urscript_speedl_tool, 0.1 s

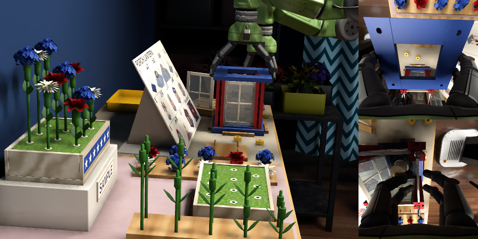R 270 378 1885, 0 100 0, 100 0 -9, 19, tips 18 -18 147, 18 17 146, -18 18 146, -18 -18 146. L 187 313 1641, -1 100 0, -100 -1 9, 126, tips 18 83 140, 18 -83 140, -18 -83 140, -18 84 140. Base. Camera 537, 1 26 96, 100 -3 0

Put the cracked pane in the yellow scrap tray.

speedl(in_tool([0.003, 0.003, 0.041, 0.00, 0.00, 0.00]), a=5) # right
rq_move(228) # right
set_thumb([0.000, 0.025, 0.000]) # right
set_index([0.000, -0.027, 0.000]) # right
set_middle([0.000, -0.022, 0.000]) # right
set_ring([0.000, 0.027, 0.000]) # right
speedl(in_tool([0.000, 0.000, 0.000, 0.00, 0.00, 0.00]), a=5) # left
rq_move(0) # left
set_thumb([0.000, 0.000, 0.000]) # left
set_index([0.000, 0.000, 0.000]) # left
set_middle([0.000, 0.000, 0.000]) # left
set_ring([0.000, 0.000, 0.000]) # left
set_base([0.000, 0.000, 0.00])
